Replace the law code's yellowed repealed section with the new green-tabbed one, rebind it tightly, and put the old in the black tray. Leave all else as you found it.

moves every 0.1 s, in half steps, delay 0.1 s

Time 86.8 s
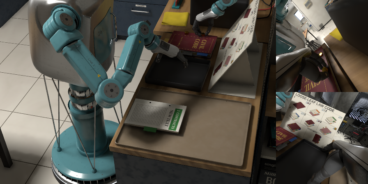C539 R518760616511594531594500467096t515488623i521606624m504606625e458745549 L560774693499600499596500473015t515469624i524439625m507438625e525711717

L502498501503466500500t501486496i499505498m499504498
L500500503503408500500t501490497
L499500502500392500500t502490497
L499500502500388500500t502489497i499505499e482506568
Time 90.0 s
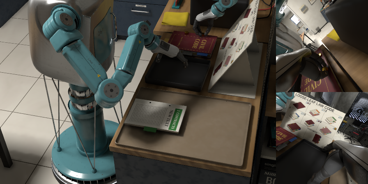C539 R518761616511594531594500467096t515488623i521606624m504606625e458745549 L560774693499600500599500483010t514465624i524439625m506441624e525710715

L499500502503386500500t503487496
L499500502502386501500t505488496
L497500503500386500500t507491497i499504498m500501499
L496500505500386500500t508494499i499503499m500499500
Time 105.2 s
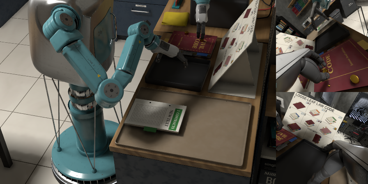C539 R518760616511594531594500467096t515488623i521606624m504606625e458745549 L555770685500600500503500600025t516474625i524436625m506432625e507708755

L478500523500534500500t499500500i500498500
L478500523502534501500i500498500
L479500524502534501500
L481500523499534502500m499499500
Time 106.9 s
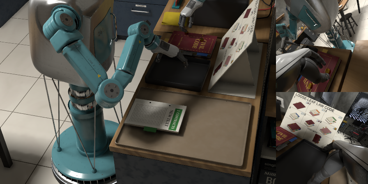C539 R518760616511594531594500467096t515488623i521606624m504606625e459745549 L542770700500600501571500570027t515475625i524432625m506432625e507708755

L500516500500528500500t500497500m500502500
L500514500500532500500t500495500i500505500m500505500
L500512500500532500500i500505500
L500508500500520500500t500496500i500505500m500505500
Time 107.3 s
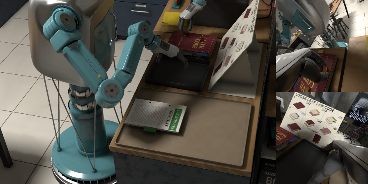C539 R518760616511594531594500467096t515488623i521606624m504606625e459745549 L541774700500600500583500556021t515471624i524435625m506435625e510710752

L501504498500508500500t500498500m500502500
L500500500t500496499m500502499
L500500500500494500500t501491497i499504498m500504498
L500500500500462500500t501489496i499505498m500505498
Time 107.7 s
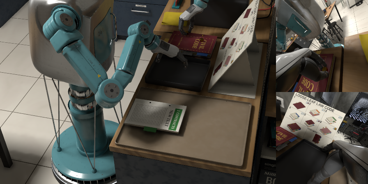C539 R518760616511594531594500467096t515488623i521606624m504606625e459745549 L541775700500600500588500548013t515467624i524439625m506439625e511711749

L499500502500430500500t501490497
L497500500498416499500t501490497i499505498m500505498e450484557
L498500499498412499500t502489497
L498498499500412500500i499505499m500506498
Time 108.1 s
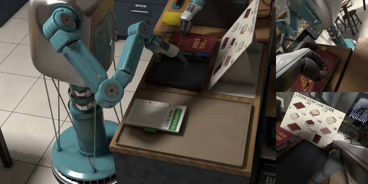C539 R518760616511594531594500467096t515488623i521606624m504606625e459745549 L541775700500600500560500580010t514465623i524440625m506440625e504709758

L500498500500412500500t502488496
L500500500500412500500
L498500499498426499500t502491497i499504498m500504498
L500500500498490499500t501497499i500502499m500501499
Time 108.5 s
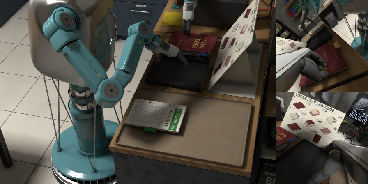C539 R518761616511594531594500467096t515488623i521606624m504606625e458745549 L541775700500600501499499600010t515465624i524440625m506440625e492706768

L500500500499560502500t500501500i500499500m500499500
L501500498499600502500t500502500i500499500m500499500e567516452
L501500498499612502500i500498500m500499500
L501498498500614500500i500499500m500499500
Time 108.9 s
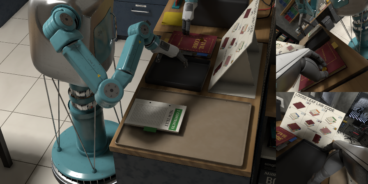C539 R518761616511594531594500467096t515488623i521606624m504606625e458745549 L541775700500600500525500597013t515467624i524439625m506439625e497707764

L501500498502614501500
L501500498502614501500
L501500498502614501500e553502427
L501500498503614500500
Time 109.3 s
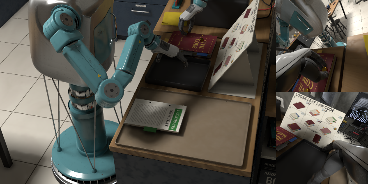C539 R518760616511594531594500467096t515488623i521606624m504606625e459745549 L541775700500600499589500546015t515468624i524438625m506438625e511711749

L501498498501614498500t500502501m500501501
L500498500501614498500t500501500i499499500m500500501e529482454
L500500500503608500500t501495499i499502500m500502499e525460461
L500498500503538500500t500499500i500500501m500502499
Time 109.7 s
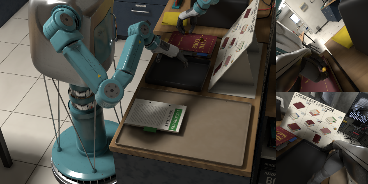C539 R518760616511594531594500467096t515488623i521606624m504606625e459745549 L541775700500600499594499465016t515469624i524438625m506438626e518709738

L500500500502448501500i500499500e496492507
L500502503500398500500t500496499i500502499m500503499
L500500503500388500500t501490497i499504498m500505498
L500500503500386500500t502488496i499505498m500507497
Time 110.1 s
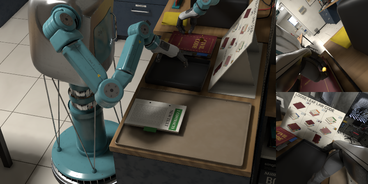C539 R518760616511594531594500467096t515488623i521606624m504606625e458745549 L541775700500600500598500480014t515468624i524438625m506439625e519706738

L500500503500386500500i499504499
L499500502500386500500t502489497
L499498502500386500500e438490576
L499498502498384499500m499506498
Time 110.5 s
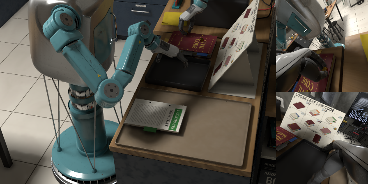C539 R518761616511594531594500467096t515488623i521606624m504606625e458745549 L542775700500600501581499559011t515466623i523439624m507440624e510708751

L499500502498386499500i500504499
L497500500498390499500
L497500500500396500500
L497500500497444500500t501495498i499502499m500503499
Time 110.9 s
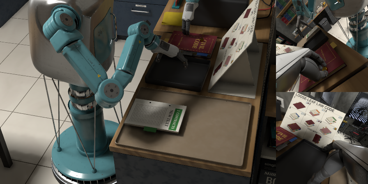C539 R518760616511594531594500467096t515488623i521606624m504606625e459745549 L541775700500600501512499599010t515465623i524439625m506441625e495705766

L498500499497522500500t500501500i499500500m501500500
L500500500500578500500i500499500m500499500e550506466
L501500498499604502500t500501500i500499500m500499500
L501500498499612502500i500499500
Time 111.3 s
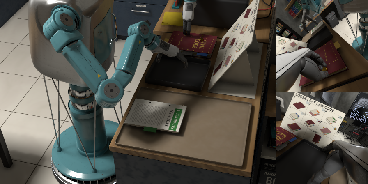C539 R518760616511594531594500467096t515488623i521606624m504606625e459745549 L541775700500600501514499599013t515467624i523438625m507440625e496705766

L500500500500614500500
L501500498500612500500e565506426
L501500498500612500500i500501500m500500499
L501500498501614498500
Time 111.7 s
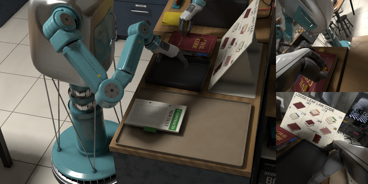C539 R518761616511594531594500467096t515488623i521606624m504606625e459745549 L541775700500600499582501557014t515468624i523438625m506439625e510708751

L501500498501614498500e540496437
L501500498501614498500t500502501i500501501m500501501
L501500498501614498500t500498500i500499500m500500501
L501500498501600498500t501492498i500503499m500503499e514490470
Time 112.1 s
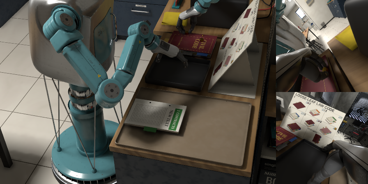C539 R518761616511594531594500467096t515488623i521606624m504606625e459745549 L541775700500600499597500477015t515468624i524438625m506439624e518707738

L501500498501558498500t501486496i499505498m500505498
hold
Li499506499m500506498
Li499506498
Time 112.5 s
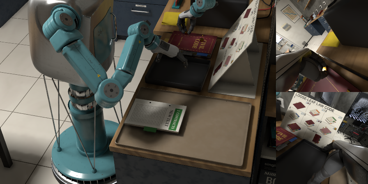C539 R518760616511594531594500467096t515488623i521606624m504606625e458745549 L541775699500600500576500435010t516465623i523439625m506440625e520706735

L500500503500486500500
L500502503500444500500
L500502503500406500500
L500502503500390500500e482506537
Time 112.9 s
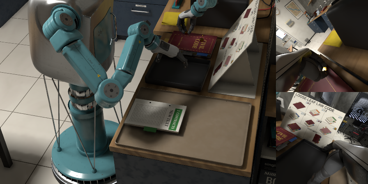C539 R518760616511594531594500467096t515488623i521606624m504606625e458745549 L541774699500600500586500450010t515465624i523440625m507440625e520707736

L499500502500386500500
L499500502500386500500
L499502502500386500500e453498568
L499502502500386500500
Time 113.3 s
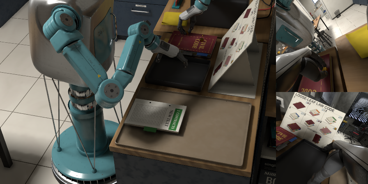C539 R518761616511594531594500467096t515488623i521606624m504606625e459745549 L542774700500600500596500530010t514465624i523440624m507440625e514708746

L499500502500386500500
L499500502498388499500
L497502500498390499500
L497502500498394499500
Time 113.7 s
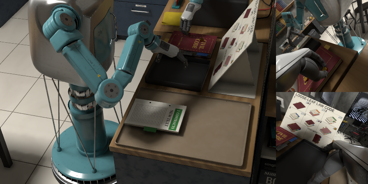C539 R518760616511594531594500467096t515488623i521606624m504606625e458745549 L541774700500600501542499591010t514465623i523440624m507440625e501706761

L497502500498406499500t502491497i500504499m499505498
L500502500498474499500t501497499i500501500m500502499e487490510
L500502500499550502500t500501500i500499500m500499500
L501502498499594502500
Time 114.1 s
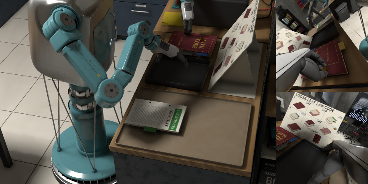C539 R518760616511594531594500467096t515488623i521606624m504606625e458745549 L541774700500600501488499599011t514465623i524440625m506440625e491704769

L500502500500608500500t499501500i499499500m500499500
L500500500500612500500
L501500498500614500500e569508427
L501500498500614500500
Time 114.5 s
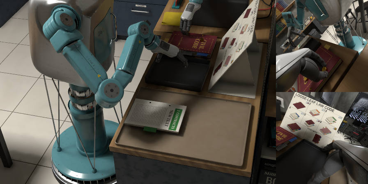C539 R518760616511594531594500467096t515488623i521606624m504606625e459745549 L541775700500600500559500581014t514467624i523438625m506438625e504707758

L501500498502614501500i500501500
L500500497503614500500i500502500e548496431
L500500497501614498500t501502500i501499500
L501498498501614498500t501501500
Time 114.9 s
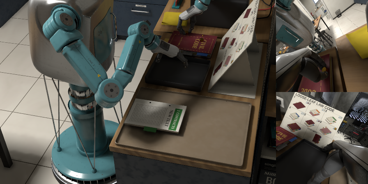C539 R518761616511594531594500467096t515488623i521606624m504606625e459745549 L541775700500600499599500510015t514468624i523439625m506438625e516708743

L501500498501612498500t501495499i500501500m500502499
L501500498501556498500t501489497i499504499m500505498
L500500500501466498500t501486496i499506498m500506497e498498506
L500502503501406498500m500505498
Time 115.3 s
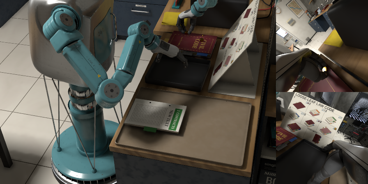C539 R518760616511594531594500467096t515488623i521606624m504606625e459745549 L541774700500600500584500445012t515466623i523439625m506439624e520707736

L500502503500388500500t501489497
L499502502500386500500e468502554
L499500502500386500500t502489497
L499500502500384500500
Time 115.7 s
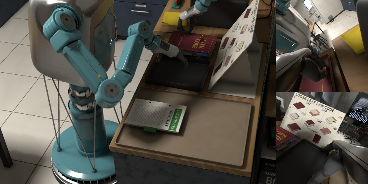C539 R518760616511594531594500467096t515488623i521606624m504606625e458745549 L542775700500600500599500516010t514465623i523440624m507440624e515708743

L499502502500384500500
L499502502500386500500e431486575
L497502500498386499500
L497500500498388499500
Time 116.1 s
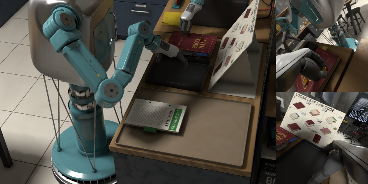C539 R518761616511594531594500467096t515488623i521606624m504606625e458745549 L541775700500600501554499584010t514465623i523440624m507440624e504706759

L499502502498394499500
L498502499498430499500t502494498i500502500m499503499
L498500499497506500500t500499500i500501500m500501500
L500502500499570502500t500501500i500499500m500499500
